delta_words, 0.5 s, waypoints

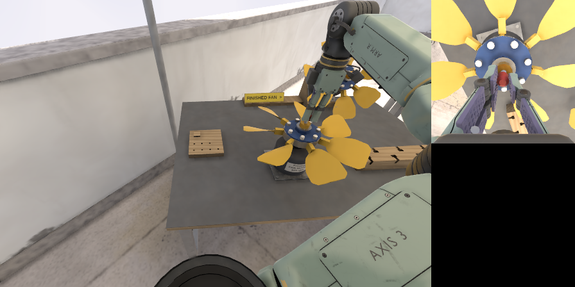R 300 312 468, 0 100 0, 20 0 98, 17. Base. Camera 559, 0 69 73, 100 0 0

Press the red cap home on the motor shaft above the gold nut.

R down 2 close 8 B500500500
